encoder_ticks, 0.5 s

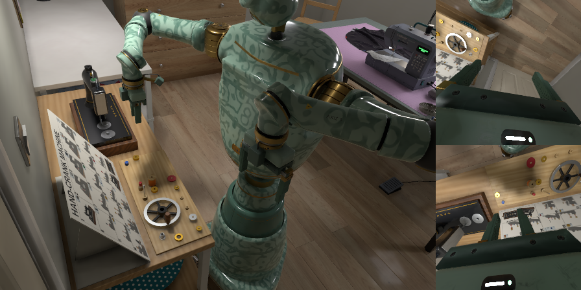R joints 94 72 -93 129 119 -105 104, 364 -301 254, 2 0 -100, 22 97 0, 37. L joints 138 62 -115 131 147 -107 99, 338 258 381, 0 0 -100, 0 100 0, 110. Torso joints 363. Base. Camera 802 599 940, -53 -57 -63, -77 64 7
3121,2863,993,3518,3404,857,3226,37,3620,2759,744,3543,3717,830,3169,110,363,0,0,2048

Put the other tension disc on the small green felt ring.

3039,2624,946,3507,3262,927,3436,40,3620,2760,744,3543,3717,830,3168,110,363,0,0,2048
